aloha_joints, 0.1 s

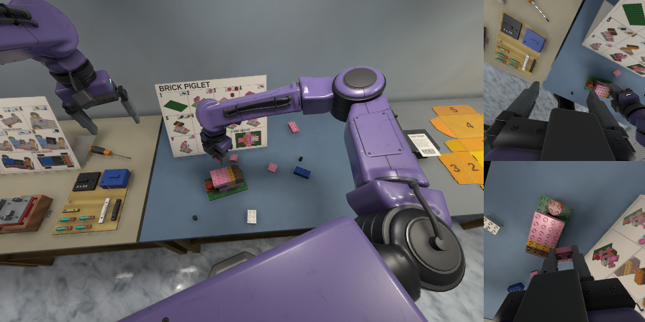R joints 98 32 70 99 -61 -87 -28, 492 -95 131, 1 0 -100, 87 49 1, 30. L joints 148 -3 14 79 18 -82 38, 560 145 339, 0 0 -100, 0 -100 0, 94. Torso joints 773. Base. Camera 115 -27 695, 50 -21 -84, -38 -92 0
[2.586, -0.048, 0.237, 1.382, 0.320, -1.432, 0.669, 1.00, 1.709, 0.554, 1.218, 1.728, -1.064, -1.513, -0.491, 0.32, 0.773, 0.000, 0.000, 0.000]

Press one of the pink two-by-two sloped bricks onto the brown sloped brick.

[2.584, -0.048, 0.236, 1.386, 0.317, -1.424, 0.666, 1.00, 1.774, 0.664, 1.126, 1.900, -1.105, -1.442, -0.071, 0.22, 0.775, 0.000, 0.000, 0.000]
